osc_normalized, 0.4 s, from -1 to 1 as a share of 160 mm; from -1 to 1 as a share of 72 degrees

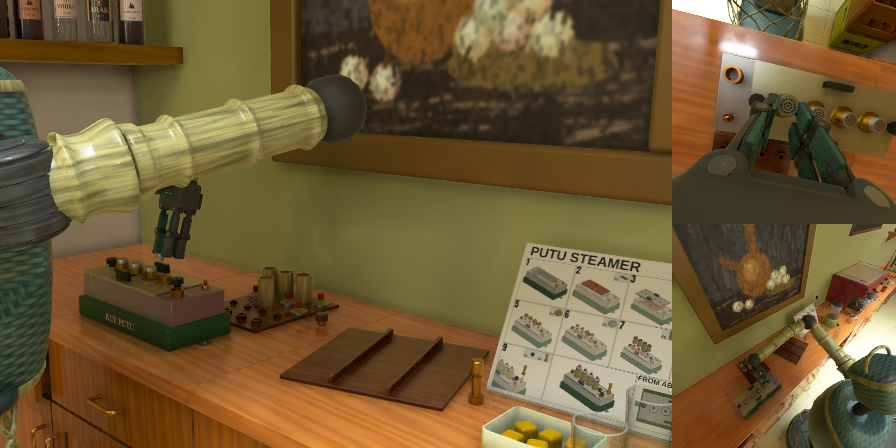R 559 167 182, -26 1 -97, 6 100 0, 25. Base. Camera -324 -1175 536, 71 68 -19, 69 -72 1

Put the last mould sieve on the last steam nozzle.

[0.019, 0.006, -0.048, 0.000, 0.000, 0.000, 0.66, 0.000, 0.000, 0.000]
